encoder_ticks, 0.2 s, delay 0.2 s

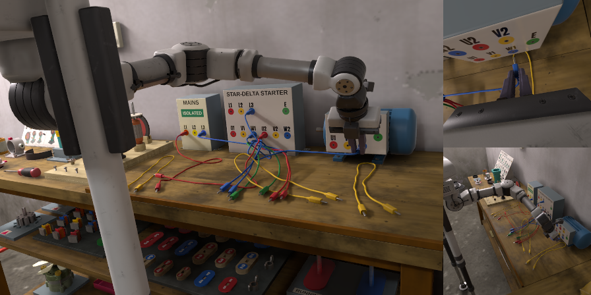R joints 17 95 101 85 115 79 90, 650 -521 64, 48 -13 -86, -29 -96 -1, 10. Torso joints 572. Base. Camera -287 -426 343, 93 26 -26, 24 -97 -11
2236,3129,3194,3018,3353,2944,3077,10,572,0,0,2048

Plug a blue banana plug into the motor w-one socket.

2238,3126,3195,2994,3356,2928,3097,0,572,0,0,2048
